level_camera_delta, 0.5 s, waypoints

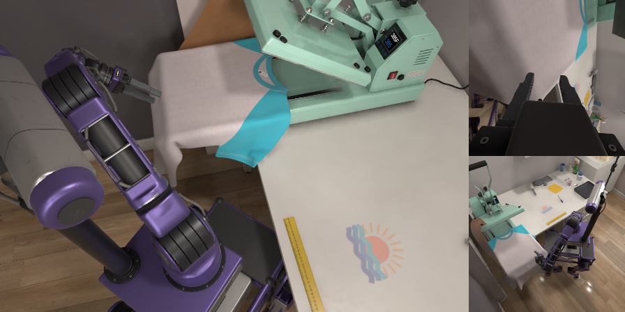R -293 824 741, 79 62 0, 60 -77 -21, 42. Camera 1033, -5 85 53, 100 6 0

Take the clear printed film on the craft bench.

R658491402519540551500
